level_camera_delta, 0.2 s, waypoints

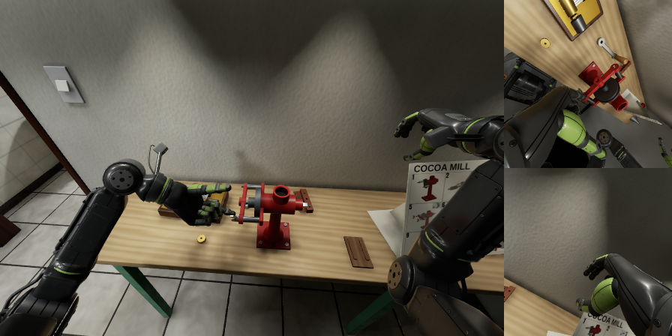R 365 256 397, 3 88 47, 6 -47 88, 46, tips 15 16 124, 24 77 126, 6 77 125, -10 40 66, -21 39 60. L -55 365 312, 100 -1 -7, -2 -99 -16, 73, tips 15 13 123, 17 -107 123, 6 -43 74, -10 -40 66, -22 -39 59. Base. Head 4 40. Camera 605, 0 64 77, 100 0 0

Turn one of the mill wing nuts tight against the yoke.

R500500500t500499500i500500500m500500500r500500500l500500499 L499505486500500500499t500500500i498503501m500500499l500500500 B500500500
